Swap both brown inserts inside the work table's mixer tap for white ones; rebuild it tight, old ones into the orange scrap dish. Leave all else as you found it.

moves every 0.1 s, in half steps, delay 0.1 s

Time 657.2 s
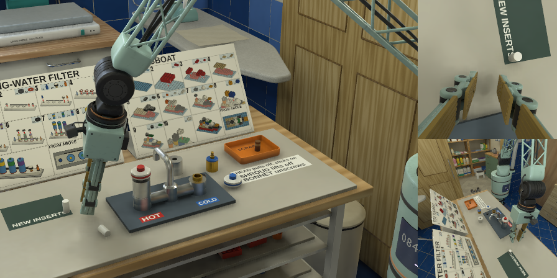C526 R427702568471595510485485598036e526529561

R507502492502516512500
R507502492502514512500
R506500491502512512500
R507502494503512510500
R507502494503512510500
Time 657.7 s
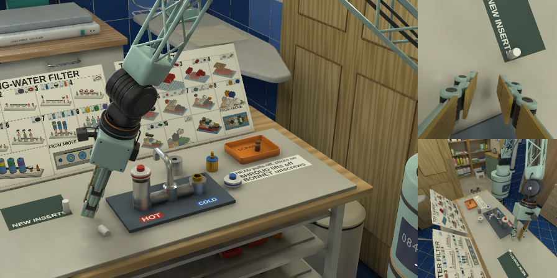C526 R429702566463592515499483598036e528528557

R507502494503514510500
R507502492504514512500
R506502490504514512500
R507504492504514512500
R506502491502514512500
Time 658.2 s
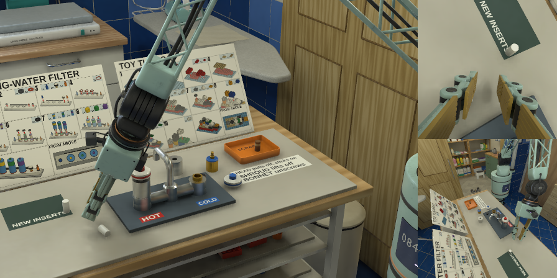C526 R430702564457588521510481598036e528528553

R509502488502518516500
R510502487503522519500
R512502486506524522500
R512502486506528524500
R516502483507530526500
